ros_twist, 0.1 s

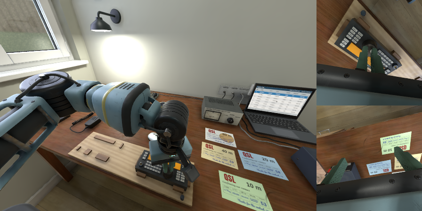R 411 -317 194, 0 0 -100, 0 100 0, 110. L 428 56 76, 1 0 -100, -48 87 -1, 9. Base. Camera 239 28 438, 80 26 -53, 31 -95 0

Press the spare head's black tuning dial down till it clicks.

right_twist: {linear: {x: 0.000, y: 0.000, z: 0.000}, angular: {x: 0.00, y: 0.00, z: 0.00}}
right_gripper: {position: 0.110}
left_twist: {linear: {x: 0.000, y: 0.000, z: 0.030}, angular: {x: 0.00, y: 0.00, z: 0.00}}
left_gripper: {position: 0.010}
cmd_vel: {linear: {x: 0.000, y: 0.000}, angular: {z: 0.00}}
